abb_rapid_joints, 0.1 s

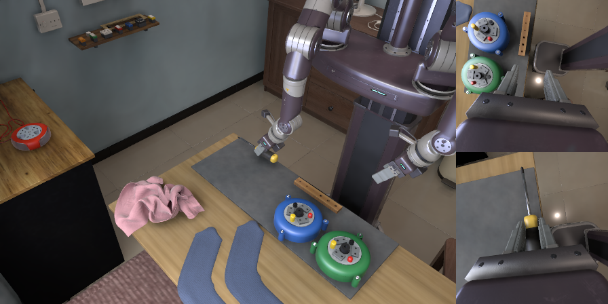R joints -16 50 68 64 -78 30 4, 319 -227 40, 0 -51 -86, -100 -1 1, 29. L joints 31 23 45 112 60 29 -2, 284 213 217, 1 -49 -87, -100 1 -2, 52. Torso joints 866. Base. Camera 1125 474 976, -50 -55 -67, -74 67 0
T_ROB_R: MoveAbsJ [-16.0,50.3,68.1,63.9,-77.7,30.0,3.8], vmax, fine, tool0;
T_ROB_R: g_MoveTo 29.2;
T_ROB_L: MoveAbsJ [31.2,23.3,44.8,111.9,59.8,29.5,-2.0], vmax, fine, tool0;
T_ROB_L: g_MoveTo 52.0;
Set_torso [866.4];
Set_base [0.0,0.0,0.0];

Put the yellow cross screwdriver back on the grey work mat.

T_ROB_R: MoveAbsJ [-16.1,51.2,68.3,63.0,-78.1,30.0,4.3], vmax, fine, tool0;
T_ROB_R: g_MoveTo 15.5;
Set_base [0.1,0.0,0.0];
